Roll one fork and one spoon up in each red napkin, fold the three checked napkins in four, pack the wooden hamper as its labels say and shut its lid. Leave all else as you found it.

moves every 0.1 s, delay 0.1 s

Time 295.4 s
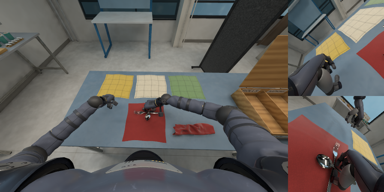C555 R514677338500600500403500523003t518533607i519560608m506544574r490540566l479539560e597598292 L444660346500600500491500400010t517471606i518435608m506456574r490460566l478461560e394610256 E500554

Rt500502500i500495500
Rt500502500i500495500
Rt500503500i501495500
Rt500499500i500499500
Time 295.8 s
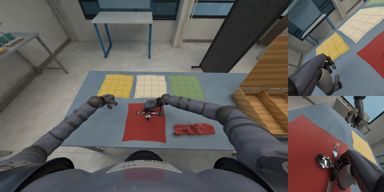C555 R514677339500600500403500523000t518536607i519554608m507544574r490540566l479539560e597598293 L444660346500600500491500400010t517471606i518435608m506456574r490460566l478461560e394610256 E500554

Rt500501498i500498498m500500499r500500499l500500499
Rt500503497i500497497m500500497r500500497l501500497
hold
Rt501504499i501497499m500500497r500500497l501501497
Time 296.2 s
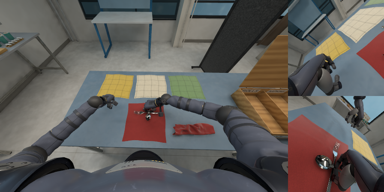C555 R514677338500600500403500523000t517536605i519553607m507544572r490540564l479539558e597598292 L444660346500600500491500400010t517471606i518435608m506456574r490460566l478461560e394610256 E500554

Rm500500497r500500497l501500497
Rm500500497r500500497l500500498
Ri500496498m500500497r500500497l500500498
R500500500t500504499i500495498m500500497l500501498
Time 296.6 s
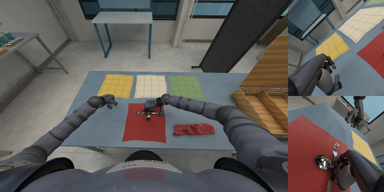C555 R514677339500600500403500523000t518537606i520553608m507544569r490540560l479539555e597598293 L444660346500600500491500400010t517471606i518435608m506456574r490460566l478461560e394610256 E500554

R500496500t501504498m500500497r500501498
R500492500t501505498m500500497l500501498
R500491500t501503499i501497499m500501498r499501499l500501499e504493503
R500490500m500501500r499501500l500501500
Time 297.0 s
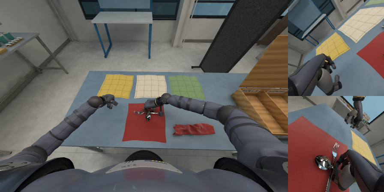C555 R514675338500600500403500523000t518537606i519552608m507544565r491541558l479540552e598597293 L444660346500600500491500400010t517471606i518435608m506456574r490460566l478461560e394610256 E500554

R500490500
R500491500t500505498i500496498m500500501l500500501
R500490500
R500491500
